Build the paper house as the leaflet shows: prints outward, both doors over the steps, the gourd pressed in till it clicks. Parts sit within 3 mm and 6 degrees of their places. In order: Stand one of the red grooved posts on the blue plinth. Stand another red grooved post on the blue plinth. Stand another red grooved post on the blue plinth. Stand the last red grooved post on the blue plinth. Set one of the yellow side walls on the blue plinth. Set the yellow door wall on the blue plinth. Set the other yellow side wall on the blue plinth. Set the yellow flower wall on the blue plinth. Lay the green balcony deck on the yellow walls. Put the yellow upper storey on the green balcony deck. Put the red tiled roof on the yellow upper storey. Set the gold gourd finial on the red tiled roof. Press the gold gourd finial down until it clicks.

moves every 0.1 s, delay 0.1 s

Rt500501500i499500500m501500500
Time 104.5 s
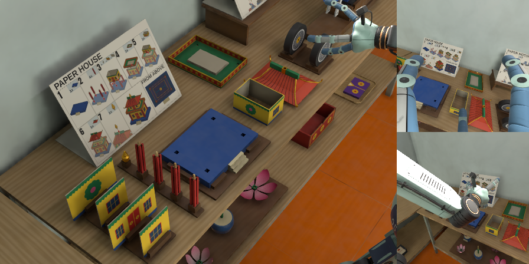C547 R586747574414522546550530581142t500418647i571541647m429541647e648677479

R497502497499499499500t500512500i490494500m510494500
R494504493498499498500
R487509486496497496500t500510499i491495499m509495499
R478515477493495494500t500507499i491495499m509495499
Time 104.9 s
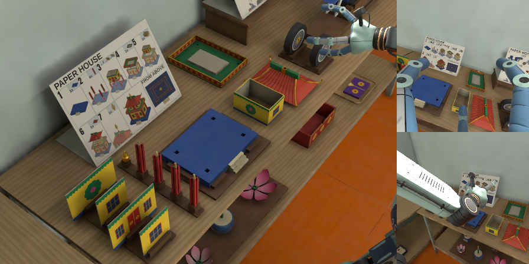C547 R583749570413526543549531581123t500430647i560535647m440535647e648677477

R470521469490495490500t500506500i490494500m510494500
R466525464489495486500t500505500i490494500m510494500
R463525461490495484500t500506500i489494500m511494500
R463526461491496484500t500507500i490494500m510494500
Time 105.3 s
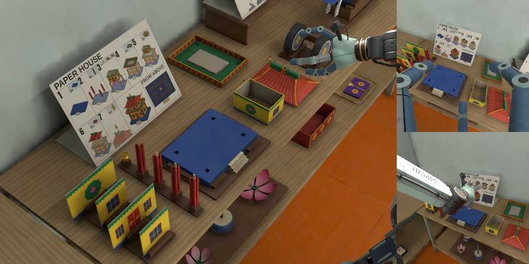C547 R569760555418547531550533580099t500438646i548528647m452528647e651677473

R463526462493498484500t500508500i490494500m510494500
R464525463496500484500t500509500i490494500m510494500
R466524465499501486500t500509500i490494500m510494500
R467524465502501488500t500509500i496498500m504498500
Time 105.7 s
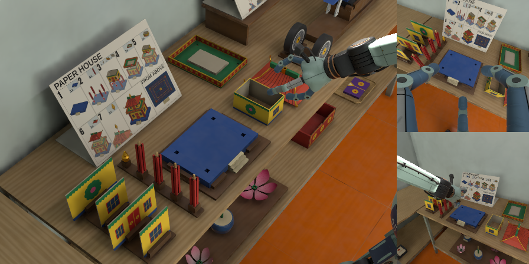C547 R554771539431567528557526578073t500449646i536521647m464521647e650677476

R467525465504502490500t500511500i496498500m504498500
R465527463506503492500t500512500i497498500m503498500
R464529462509504494500t500503500i494496499m506496499
R461529461511503499500t500510498i483490495m517490495
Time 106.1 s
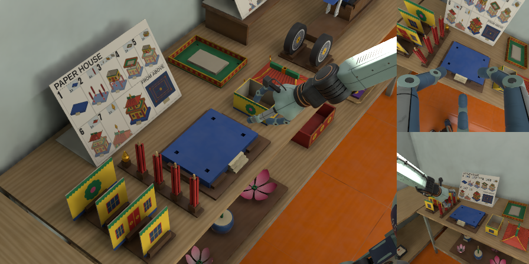C547 R539783523442572538563509577058t500461647i531518647m469518647e637679480

R460528461511502503500t500504499i496498499m504498499
R460530460511501505500t500512497i491495497m509495497
R461532462511500506500t500498501i509505502m491505502
R462533464509500507500i508505502m492505502
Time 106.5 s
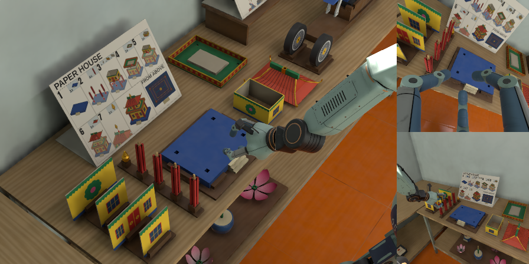C547 R521796507439561551564500577039t500469645i523513644m477513644e614689476

R466531469506499507500
R471528477504498505500
R479523488
R486518498
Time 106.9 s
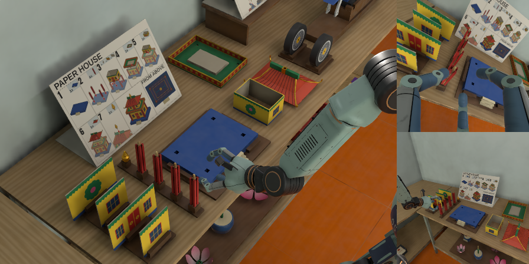C547 R508808496434553554563499578055t500464646i531518646m469518646e598702469

R492512504
R495508504
R498505503
hold
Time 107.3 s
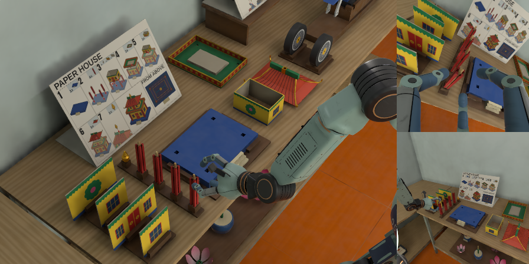C547 R506812497434553554563499578055t500464646i531518646m469518646e594706469

hold
R500499500
hold
R498504501
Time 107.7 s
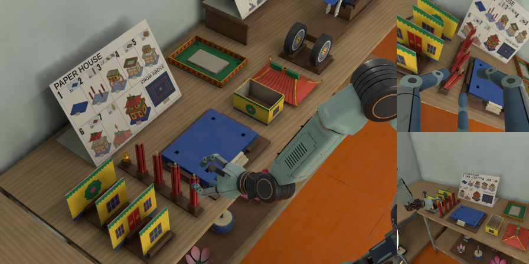C547 R506812497434553554563499578055t500464646i531518646m469518646e594706470

R495511504500499500500
R493516507
R491518508
R492515507
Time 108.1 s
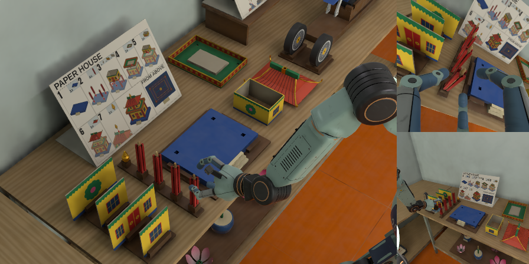C547 R503818500434553553562499578055t500464646i531518646m469518646e590711471

R493511505
R496508503
hold
hold
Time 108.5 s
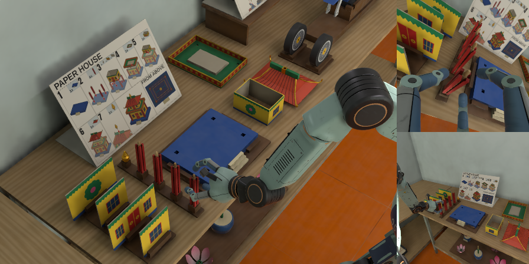C547 R501821501434553553562499578055t500464646i531518646m469518646e587714471

hold
Rt500511500i493496502m507496502
hold
Rt500509500i493496502m507496502
Ri492495501m508495501
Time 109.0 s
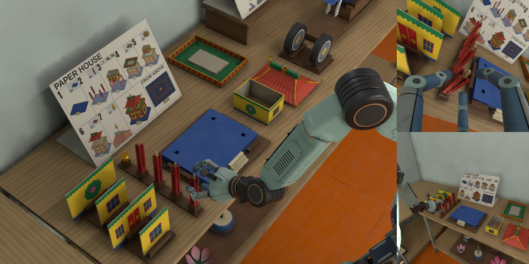C547 R501821501434553553562499578041t500474646i526515648m474515648e587714471

Ri491495500m509495500
Ri490494498m510494498
Ri490494498m510494498
hold
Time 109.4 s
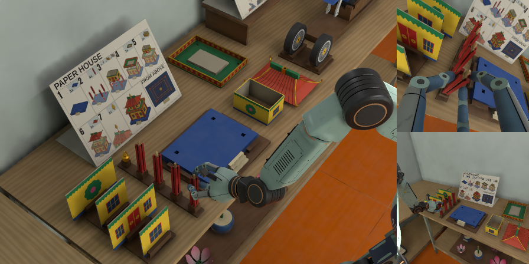C547 R501821501434553553562499578024t500475647i516509648m484509648e587714471

hold
Ri497498499m505497498
Rt500502500i497498498m506496497
Ri496498498
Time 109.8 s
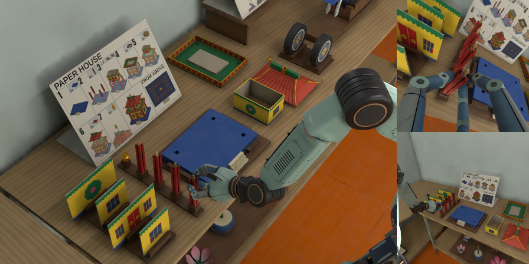C547 R501821501434553553562499578017t500474647i511506647m490506647e587714471

Rt500504499i497498498
R500496500t500505498m501497498
R500492500t500506497i500498499m498498499
R500487500
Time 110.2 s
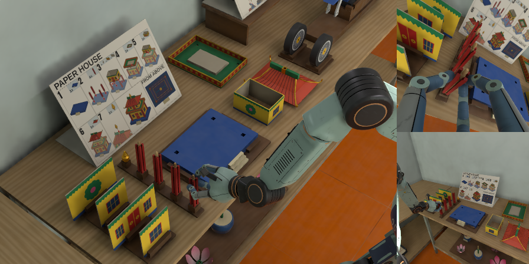C547 R501820501434553553562499578014t500475647i508506646m492505645e588712471

R500482501
R501481505
R502482512
R505485526
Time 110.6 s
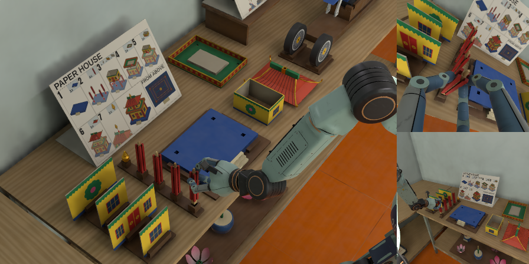C547 R501813503434553553562499578014t500476646i508506646m491506645e593707473

R507486539
R508487549
R510489555
R510491558
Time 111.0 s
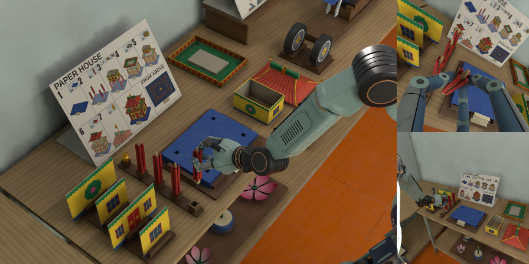C547 R504807520434553553562499578014t500476646i508506645m491506645e597702483

R511494559
R511496559500499501500
R511496558499499501500
R511498558
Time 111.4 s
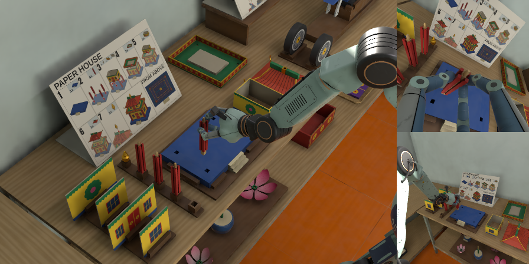C547 R509804546433553552561500579014t500476646i508506645m491506645e599701495

R510499558
R510501558
R510503556
R509506549
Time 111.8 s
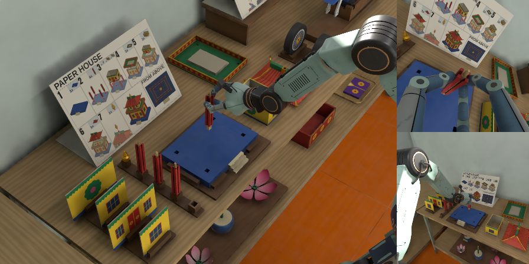C547 R513805572433553551561501579014t500476646i508506645m491506645e600705508

R508509540
R505511526500500501500
R502512514
R501511505500500500500
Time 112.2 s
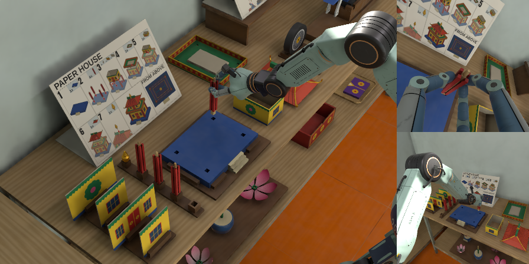C547 R516809587432553551561502579014t500476646i508506645m491506645e599710516

R500507502
hold
hold
hold
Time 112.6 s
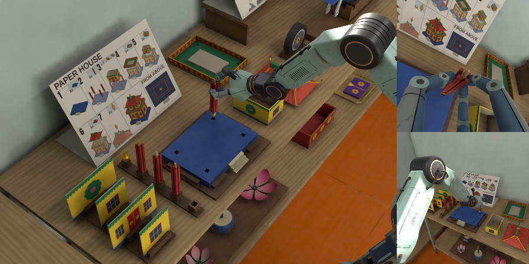C547 R516811588432553551561502579014t500476646i508506645m491506645e599711517

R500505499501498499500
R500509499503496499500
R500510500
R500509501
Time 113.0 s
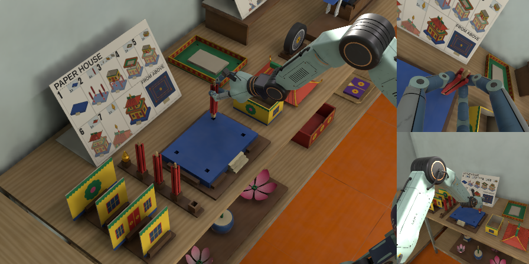C547 R516814587431552550558499581014t500476646i508506646m491506645e598713518

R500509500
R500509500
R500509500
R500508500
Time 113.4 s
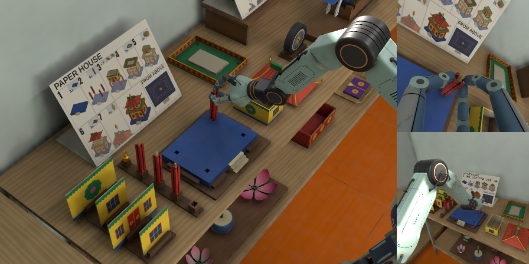C547 R516818587431552550558499581015t500476646i509506646m491506645e596715520

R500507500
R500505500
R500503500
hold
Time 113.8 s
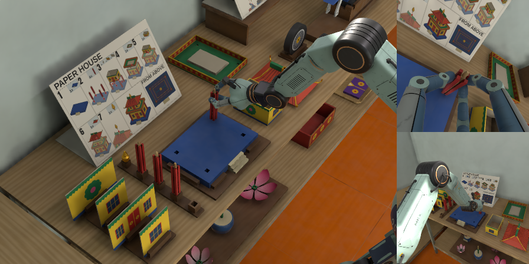C547 R516820587431552550558499581015t500476646i509506646m491506645e595717520

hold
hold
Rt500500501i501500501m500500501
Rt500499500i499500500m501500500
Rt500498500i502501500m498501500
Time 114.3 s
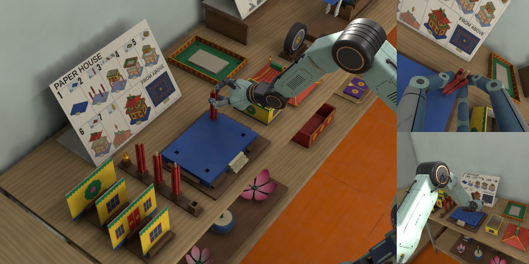C547 R516820587431552550558499581016t500475647i509507646m491506646e595717520

Rt500496499i504502499m496502499
Rt500490500i515508500m485508500
Rt500487500i520511501m480511501
Rt500493500i517509501
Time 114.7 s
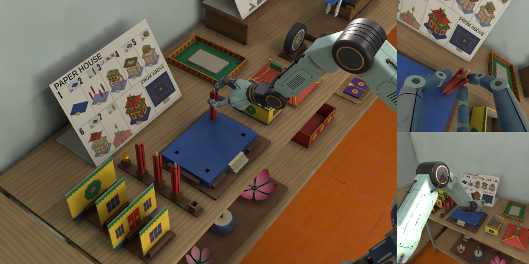C547 R516820587431552550558499581040t500465646i521513646m479513646e595717520

Rt500499500
R501499499
R503498497
R506495495i501500500m499500500
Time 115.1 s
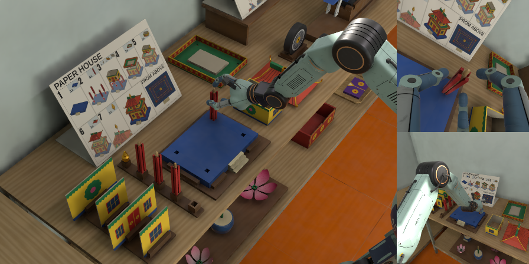C547 R516820587431552550558499581055t500463646i530518646m470518646e595717520

R511491492
R515488489
R516488489
R513490487
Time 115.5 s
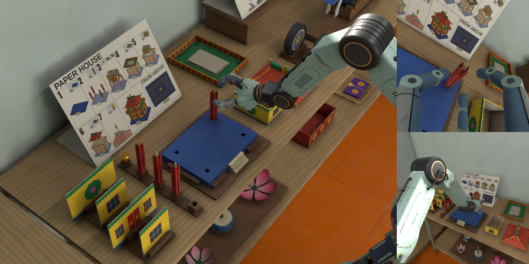C547 R522815583431552550558499581056t500464646i531518646m469518646e599710517

R507491480
R500491471
R493491458
R487492449500501499500
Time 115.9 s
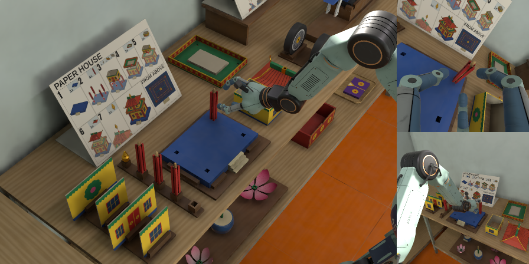C547 R523811570431552550558499581056t500464646i531518646m469518646e601704509

R482493445
R479495444499501500500
R478496445499501500500
R477497445500501500500
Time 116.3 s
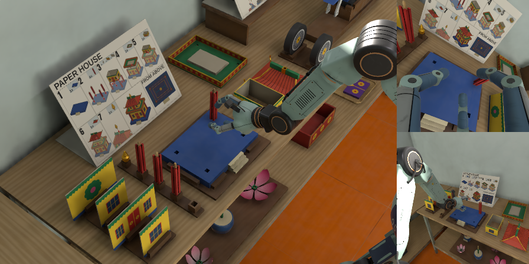C547 R514809546432553551560499580056t500464646i531518646m469518646e599702494

R476498446500501500500
R474499445499501500500
R474501447499501500500
R474503449500501500500
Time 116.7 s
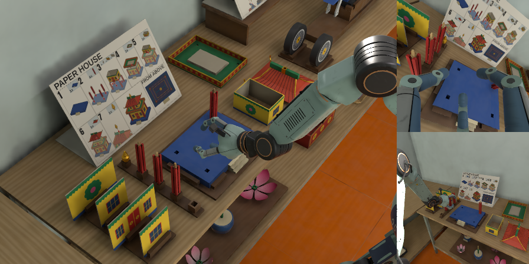C547 R504809522433553552561499579056t500464646i531518646m469518646e595704482

R475506457500501500500
R478508468
R483510483
R487512495
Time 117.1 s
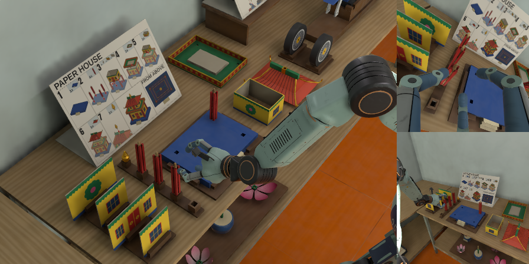C547 R494812508434553553562499578056t500464646i531518646m469518646e590710475

R489515503
R490516507
R490516507
R492514507
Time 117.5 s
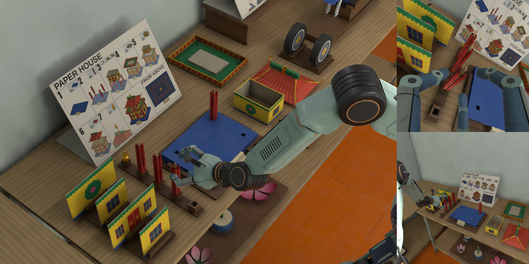C547 R489819510434553553562499578056t500464646i531518646m469518646e585717476

R494510505
R497505503
R499502501
hold
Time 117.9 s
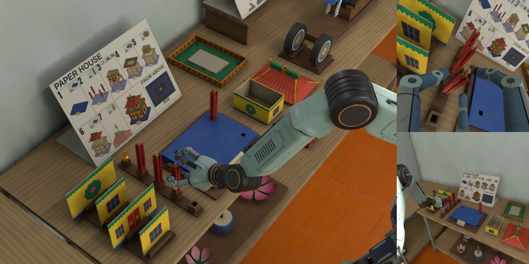C547 R488822512434553553562499578056t500464646i531518646m469518646e583720477

hold
Rt500512500i491495501m509495501
Ri493496502m507496502
Ri493496502m507496502
Ri493495501m508496501
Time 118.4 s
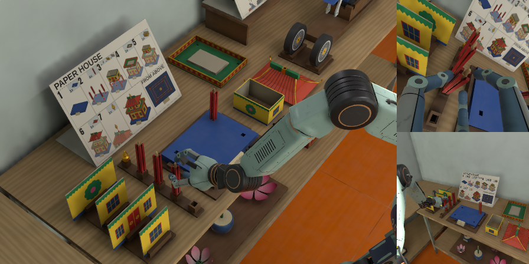C547 R488822511434553553562499578038t500475646i524514648m476514648e583720477

Ri491495500m509495500
Ri490494498m510494498
Ri490495498m509494498
hold
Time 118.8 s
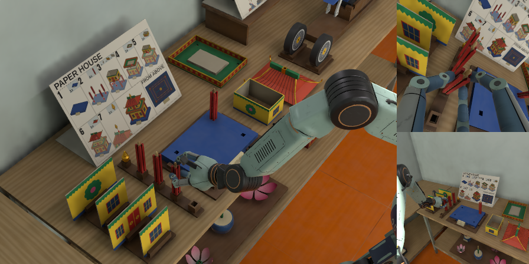C547 R488822511434553553562499578024t500475646i515509648m485509648e583720477

Rm504498499
Ri497497499m505497498
Ri497496498m505496498
Rt500502500m505496498
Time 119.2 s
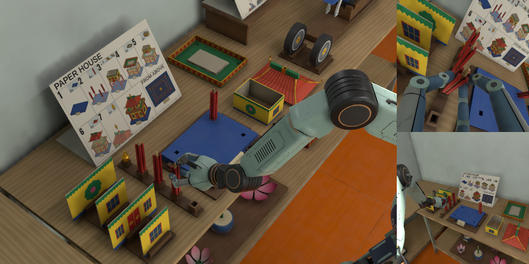C547 R488822511434553553562499578016t500474647i510506647m491506646e583720477

Rt500504499i498496498
R500496500t500505499i499497499m501498499
R500492500t500507498i500498499m498499500
R500486500
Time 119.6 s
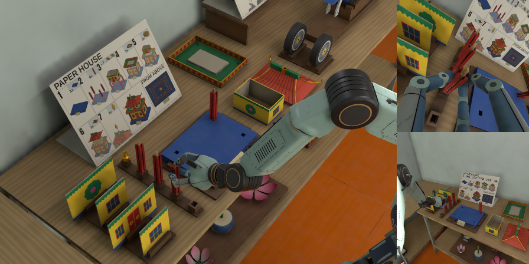C547 R488820511434553553562499578014t500475647i509505646m492505646e584718477

R500481501
R500478506
R500477514
R499478529
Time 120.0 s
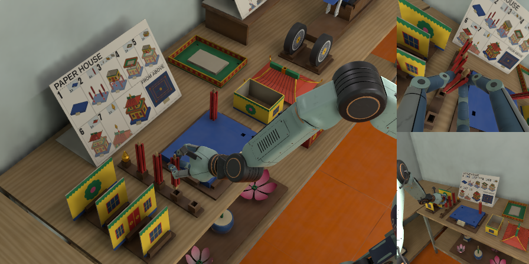C547 R488811514434553553562499579015t500475647i509506646m491506646e587713479

R499480545500499500500
R499486555
R500492557500499500500
R500500551500498500500
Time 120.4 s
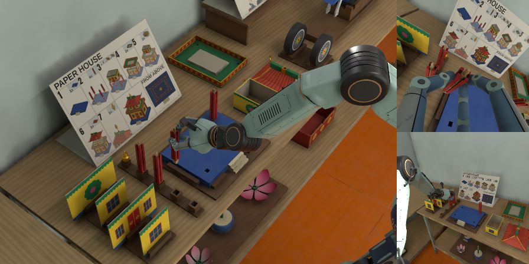C547 R487805536433553552561499579015t500475647i509506646m491506646e590710489

R500507544
R500513529
R500515515
R500512505
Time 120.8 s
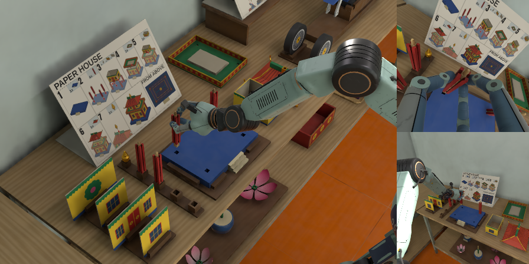C547 R487809549432553551560499580015t500475647i509506646m491506646e589713496

R500508502
hold
R500501500
hold
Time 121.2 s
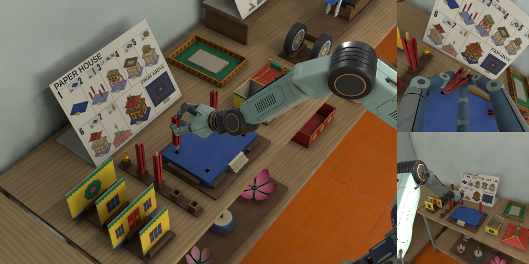C547 R487812550432553551560499580015t500475647i509506646m491506646e587716497

hold
R499504500498497500500
R499508500497495500500
R500510501
R500509500
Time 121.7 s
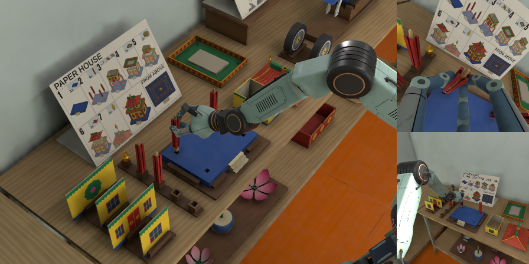C547 R487814550430554547556501583015t500475647i509506646m491506646e587717499

R500509499
R500509499
R500509500
R500508500
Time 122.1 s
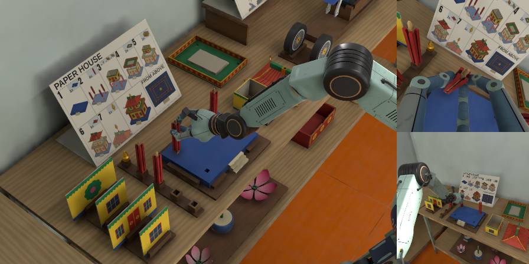C547 R487818550430554547556501583015t500475647i509506646m491506646e585719499

R500507500
R500505500
R500503500
hold
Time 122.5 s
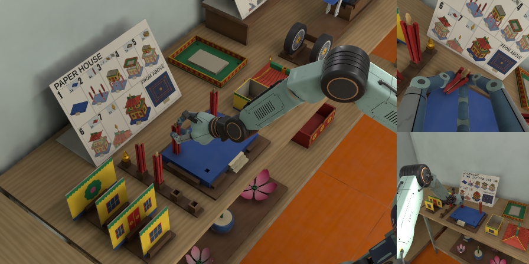C547 R487821550430554547556501583015t500475647i509506646m491506646e584721500

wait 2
Rt500500499i501500500m499500500
Rt500499500i499500500m501500500
Rt500498500i502501500m498501500
Rt500497500i504502500m496502500
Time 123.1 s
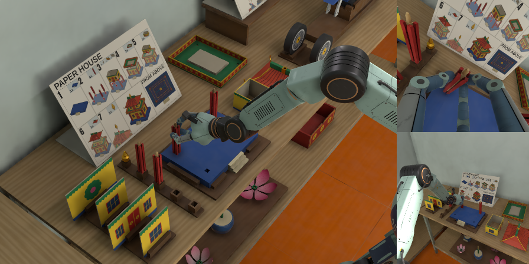C547 R487821550430554547556501583016t500474647i509507646m492506646e584721500

Rt500491499i514508500m485508500
Rt500486500i520511501m479511501
Rt500492500
Rt500499500
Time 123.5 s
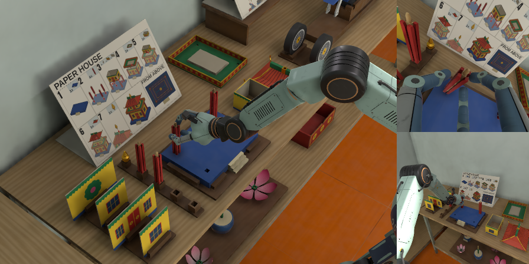C547 R487821550430554547556501583047t500463647i524515647m476515647e584721500

hold
R501499500
R503497498i501500500
R507494495
